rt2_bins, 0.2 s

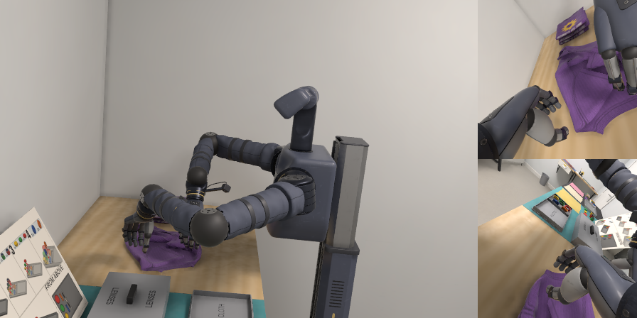R 361 36 877, 0 0 -100, -4 100 0, 39, tips 15 20 125, 21 74 125, 4 74 125, -13 75 121, -28 77 109. L 523 115 878, 1 0 -100, -50 86 0, 40, tips 15 -19 124, 21 -74 125, 4 -74 125, -13 -75 122, -28 -77 109. Base. Camera 228 1734 1536, 1 -98 -21, -100 -3 9

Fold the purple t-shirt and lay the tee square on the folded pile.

0 128 130 126 128 128 128 159 128 132 127 128 127 128 128 127 128 128 126 128 128 125 128 126 129 125 127 129 129 159 128 124 128 128 129 128 128 130 127 128 130 128 128 130 128 128 128 128
